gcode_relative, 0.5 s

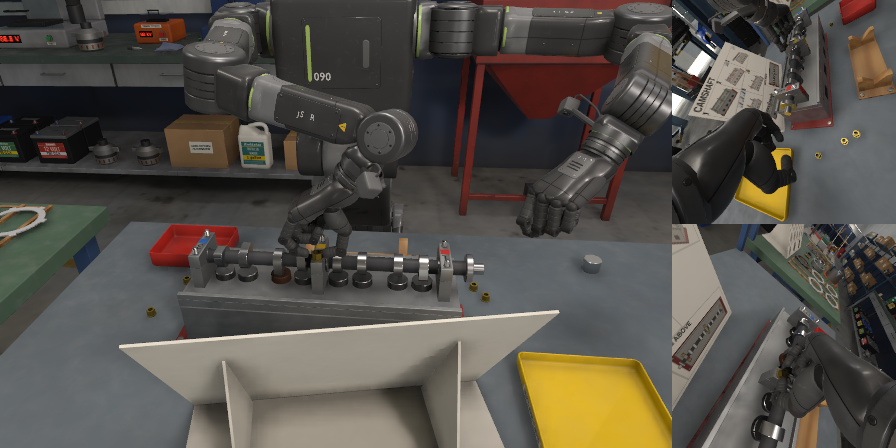R 468 6 160, 0 0 -100, 1 -100 0, 10, tips 17 29 106, 18 64 108, 7 44 74, -10 40 66, -22 39 60. L 404 357 181, 0 0 -100, -51 86 0, 12, tips 17 -28 106, 17 -66 108, 6 -44 74, -10 -41 66, -21 -39 59. Base. Camera 1079 128 582, -86 -13 -50, -13 99 -2

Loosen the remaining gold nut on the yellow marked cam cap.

T1 G91 G1 X0.7 Y0.6 Z-0.2 A0.0 B0.0 C0.0 S2.4
T1 M100 (thumb) 1.1 1.0 0.2
T1 M100 (index) 2.0 -9.6 0.3
T2 G91 G1 X0.1 Y0.4 Z-0.2 A0.0 B0.0 C0.0 S11.4
